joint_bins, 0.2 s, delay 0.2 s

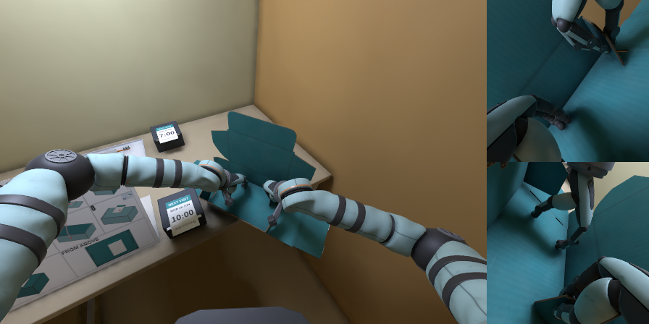R joints 43 41 -53 114 46 -89 64, 477 -116 843, 14 -20 -97, 88 48 3, 0, tips 11 32 104, 17 40 105, 3 41 104. L joints 82 35 -97 87 58 -37 62, 523 3 815, 1 -1 -100, -73 68 -2, 61, tips 4 -3 104, 18 -77 105, 4 -77 105. Torso joints 255. Base. Head -2 40. Camera 133 -3 1383, 69 -3 -72, -3 -100 0

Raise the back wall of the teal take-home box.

132 134 129 119 134 147 109 0 128 128 128 128 128 128 128 128 128 128 121 130 117 131 123 133 196 129 128 128 128 128 128 128 128 128 128 128 128 128 128 128
